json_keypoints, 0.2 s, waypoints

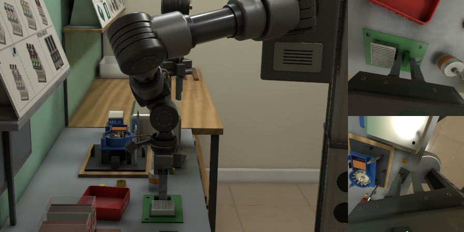R 412 -125 949, -1 0 -100, -74 -67 0, 27. L 359 274 788, 0 0 -100, 21 -98 0, 24. Base. Camera 101 1509 1333, 18 -95 -26, -98 -19 2
{"right": {"points": [412.4, -125.7, 1069.3, 429.0, -109.4, 949.3, 394.5, -140.9, 949.3]}, "left": {"points": [359.1, 273.9, 908.2, 363.8, 252.5, 788.2, 354.5, 295.4, 788.2]}, "base": [0.0, 0.0, 0.000]}

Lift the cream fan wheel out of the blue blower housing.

{"right": {"points": [441.3, -93.5, 1057.2, 457.8, -77.2, 937.1, 423.3, -108.8, 937.2]}, "left": {"points": [366.5, 264.3, 946.0, 373.8, 238.9, 826.0, 359.4, 289.9, 826.0]}}
